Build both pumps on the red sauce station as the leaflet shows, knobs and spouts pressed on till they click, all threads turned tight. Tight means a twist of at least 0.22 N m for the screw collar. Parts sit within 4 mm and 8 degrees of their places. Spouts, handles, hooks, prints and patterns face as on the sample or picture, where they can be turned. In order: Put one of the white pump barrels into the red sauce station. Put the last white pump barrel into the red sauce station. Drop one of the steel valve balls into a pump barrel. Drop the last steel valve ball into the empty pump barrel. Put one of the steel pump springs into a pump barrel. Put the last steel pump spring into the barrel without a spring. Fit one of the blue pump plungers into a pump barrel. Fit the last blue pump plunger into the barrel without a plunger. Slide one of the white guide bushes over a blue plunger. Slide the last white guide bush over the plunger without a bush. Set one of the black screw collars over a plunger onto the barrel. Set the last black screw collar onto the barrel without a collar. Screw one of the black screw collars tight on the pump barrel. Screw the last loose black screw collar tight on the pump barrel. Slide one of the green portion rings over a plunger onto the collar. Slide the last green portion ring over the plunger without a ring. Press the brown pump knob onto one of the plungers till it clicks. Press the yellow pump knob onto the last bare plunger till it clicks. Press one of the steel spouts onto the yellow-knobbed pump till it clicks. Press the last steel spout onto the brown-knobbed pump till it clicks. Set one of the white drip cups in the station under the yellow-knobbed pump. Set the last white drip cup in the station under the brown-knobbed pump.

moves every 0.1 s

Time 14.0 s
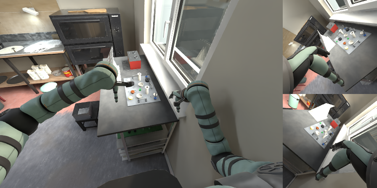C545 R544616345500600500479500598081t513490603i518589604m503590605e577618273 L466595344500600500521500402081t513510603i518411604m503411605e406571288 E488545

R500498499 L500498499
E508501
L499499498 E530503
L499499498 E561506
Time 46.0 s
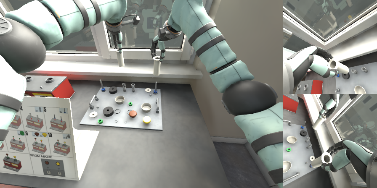C542 R516550364500600500455500589035t512516604i520562605m506562605e559545291 L470547382500600500536500407034t513484604i520439605m506438605e440514295 E506530

R529481494500511500500t503520495
R538476492500513500500
R544473491500514500500
R546471490500515500500
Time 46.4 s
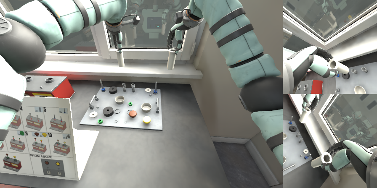C542 R533540362499600500474499597035t513516604i520562605m506562605e568542290 L470547382500600500536500407034t513484604i520439605m506438605e440514295 E506530

R546470490500515499500
R545470491500515499500
R545470491500515500500
R545470491499515500500
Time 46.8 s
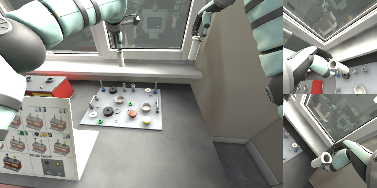C542 R554527359499600500497500600035t514516604i520563605m506562605e577535287 L470547382500600500536500407034t513484604i520439605m506438605e440514295 E506530

R545471491499515499500
R543472491500515499500
R535477492501512499500
R525483493500508499500
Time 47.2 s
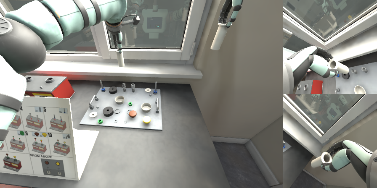C542 R569517356500600500515500599035t514516604i520563605m506562605e581525283 L470547382500600500536500407034t513484604i520439605m506438605e439514295 E506530

R513490495500505500500 L499499498
hold
hold
R499499498
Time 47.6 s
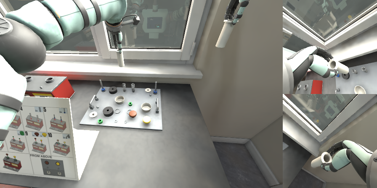C542 R573515356500600500520500598035t514516604i520563605m506562605e581523282 L470547382500600500536500407034t513484604i520439605m506438605e440514295 E506530

hold
hold
R498499497
Rt500520496 L498498497
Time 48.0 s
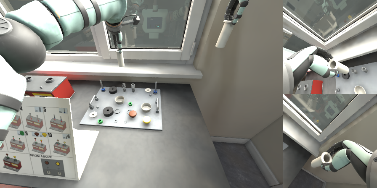C542 R573515355500600500520500598035t514516604i520563605m506562605e581524282 L470547382500600500536500407034t513484604i520439605m506438605e439514295 E506530

R498499498
L499498498
hold
hold
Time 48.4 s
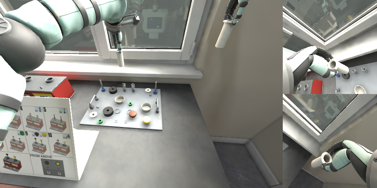C542 R573515356500600500520500598035t512515605i520562605m506562605e581524282 L470546382500600500536500407034t513484604i520439605m506438605e439514295 E506530

B498500500
B493500500
B485500499
Rt502521495 B477500498
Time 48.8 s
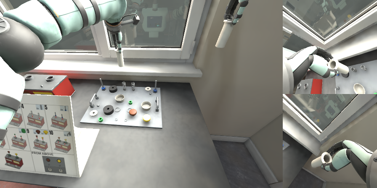C542 R573516355500600500520500598035t512515605i520562605m506562605e581523281 L470547381500600500536500407034t513484604i520439605m506438605e439514294 E506530

B469500498
B462500497
B455500497
Lt503479495 B449500497
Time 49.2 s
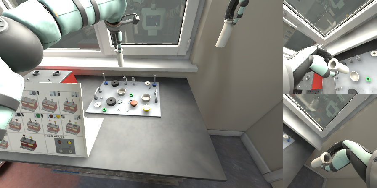C542 R573515355500600500520500598035t512515605i520562605m506562605e581523282 L470546381500600500536500407034t513484604i520439605m506438605e439514294 E506530

B444500496
B440500495
B436500495
B433500496
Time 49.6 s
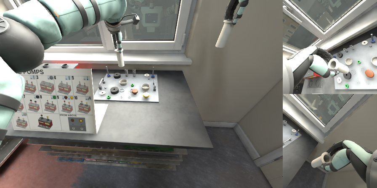C542 R573515355500600500520500598035t512515605i520562605m506562605e581523286 L470546382500600500536500407034t514485604i520439605m506438605e439514298 E506530

B432500496
B430499495
B430499495
B431500495
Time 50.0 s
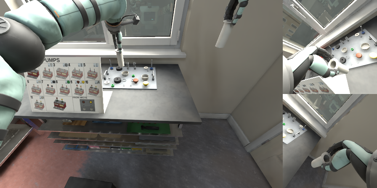C542 R573515356500600500520500598035t512515605i520562605m506562605e581524283 L470546382500600500536500407034t514485604i520439605m506438605e439514296 E506530

Rt503521495 B433500495
B435500495
B439500496
Lt501479495 B444500496
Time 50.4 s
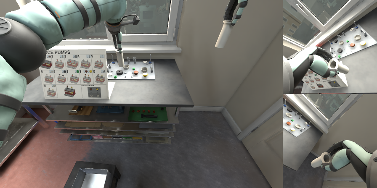C542 R573515356500600500520500598035t513515605i520562605m506562605e581524286 L470546382500600500536500407034t514485604i520439605m506438605e440514299 E506530

B449500496
B455500497
B461500498
B468500498
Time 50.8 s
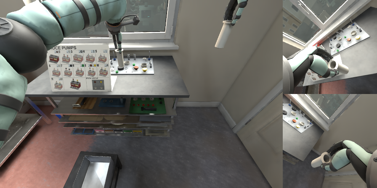C542 R573515356500600500520500598035t513515605i520562605m506562605e581524284 L470546382500600500536500407034t513485604i520439605m506438605e440515297 E506530

B475500498
B483500499
B492500499
B497501499
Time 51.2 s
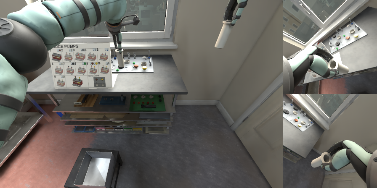C542 R573515356500600500520500598035t513515605i520562605m506562605e581524284 L470546383500600500536500407034t513485604i520439605m506438605e440515297 E506530

B498506497
B496513494
B493521491
B490527488
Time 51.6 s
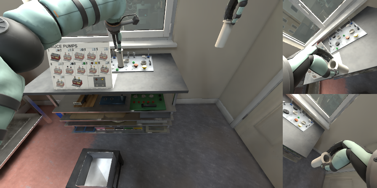C542 R572515355500600500519500598035t513515605i520562605m506562605e581523283 L469546382500600500536500407034t513485604i520439605m506438605e439514295 E506530

B488533485
B486540483
B484545481
B483550478
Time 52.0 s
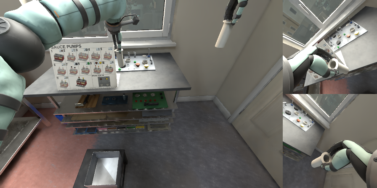C542 R572515356500600500520500598035t513515605i520562605m506562605e583523284 L469546382500600500536500407034t513485604i520439605m506438605e440514296 E506530

B481554476
B480559474
B479561473
B478564472
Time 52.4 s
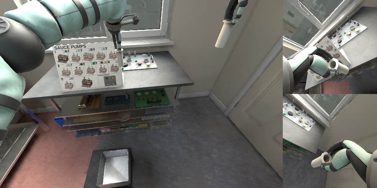C542 R572515356500600500520500598035t513515605i520562605m506562605e584524285 L470546382500600500536500407034t513485604i520439605m506438605e442514296 E506530

B477565471
B477567471
B478567471
B478566471
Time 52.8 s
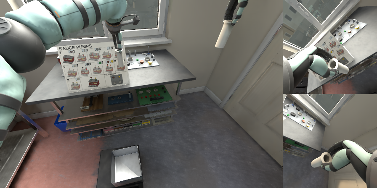C542 R573515356500600500520500598035t513515605i520562605m506562605e584524285 L470546382500600500536500407034t513485604i520439605m506438605e442514296 E506530

B478564472
B478562473
B479560473
B481557475
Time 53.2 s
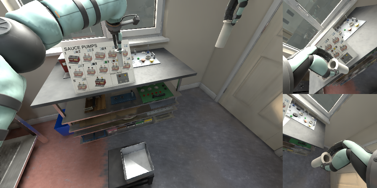C542 R573515356500600500520500598035t513515605i520562605m506562605e584524284 L470546382500600500536500407034t513485604i520439605m506438605e442514296 E506530

B482552477
Lt500479495 B483547479
B486541482
B488536484
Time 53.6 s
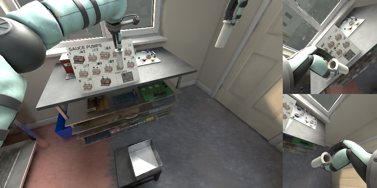C542 R573515356500600500520500598035t513515605i520562605m506562605e584524284 L470546382501600500536500407034t512484604i520439605m506438605e442514296 E506530

B489530486
B491524490
B494517493
B497510496
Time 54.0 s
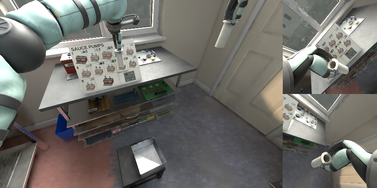C542 R573515356500600500520500598035t513515605i520562605m506562605e583524283 L470546382501600500536500407033t511484604i520439605m506438605e441514296 E506530

hold
Lt503479495i498511498
hold
Rt501521494m500491498
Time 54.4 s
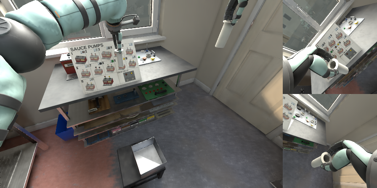C542 R573515356500600500520500598035t513515605i520562605m506562605e581524282 L470547382500600500536500407034t512484604i520438605m506438605e439514295 E506530

hold
hold
hold
hold
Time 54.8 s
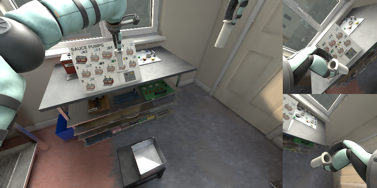C542 R573515356500600500520500598035t513516604i520563605m506562605e581524283 L470546382500600500536500407034t512484604i520438605m506438605e439514295 E506530

hold
B500503500
R499498497 B501511500
B502520500
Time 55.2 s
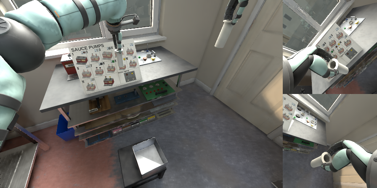C542 R572515356499600500520500598035t513516604i520563605m506562605e580524283 L469546382500600500536500407034t512485604i520438605m506438605e438514296 E506530

B503530500
B504539500
B505546500
B505552500
